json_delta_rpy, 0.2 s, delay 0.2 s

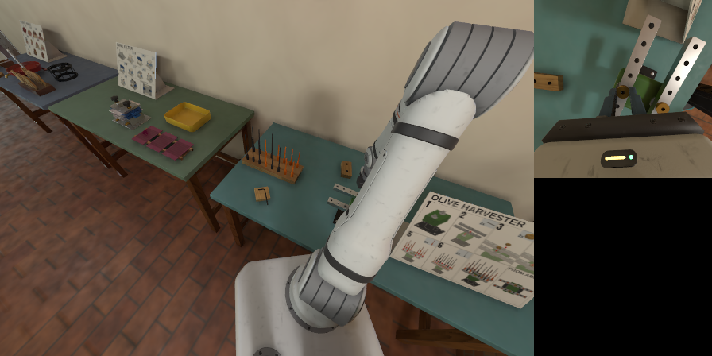R 371 -301 158, -2 -21 -98, -99 15 -1, 23. Base. Camera -1 141 808, 61 -7 -79, -12 -99 0

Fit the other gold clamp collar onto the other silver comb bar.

{"arm": {"position": {"x": -0.9, "y": 0.2, "z": -0.4}, "grip": 0.30}}
